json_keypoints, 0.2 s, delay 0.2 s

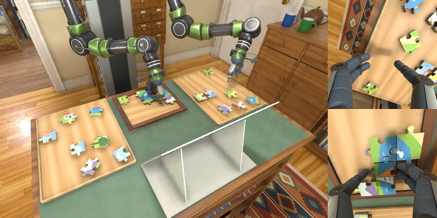R 434 26 28, 0 1 -100, -100 0 0, 64, tips 0 -41 146, 12 40 147, -12 40 147. L 512 430 66, 0 0 -100, 37 -93 0, 53, tips 0 35 145, 12 -35 147, -12 -35 147. Base. Camera 1061 -284 585, -64 36 -68, 48 88 2
{"right": {"points": [434.3, 25.1, 147.9, 475.8, 26.0, 27.7, 391.7, 25.6, 28.1], "thumb": [0.0, -41.3, 145.6], "index": [11.5, 40.0, 146.7], "middle": [-11.5, 40.0, 146.6]}, "left": {"points": [512.3, 429.6, 186.5, 526.0, 395.6, 66.5, 498.9, 463.6, 66.4], "thumb": [0.0, 35.4, 145.4], "index": [11.5, -35.0, 146.6], "middle": [-11.5, -34.7, 146.5]}, "base": [0.0, 0.0, 0.000]}

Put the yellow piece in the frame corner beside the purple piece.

{"right": {"points": [435.5, 26.6, 165.8, 476.7, 27.5, 45.6, 393.4, 27.1, 46.0], "thumb": [0.0, -41.0, 145.6], "index": [11.5, 39.8, 146.7], "middle": [-11.5, 39.8, 146.6]}, "left": {"points": [512.2, 429.5, 186.5, 525.9, 395.5, 66.6, 498.8, 463.5, 66.5], "thumb": [0.0, 35.5, 145.4], "index": [11.5, -34.8, 145.9], "middle": [-11.5, -34.4, 146.5]}}
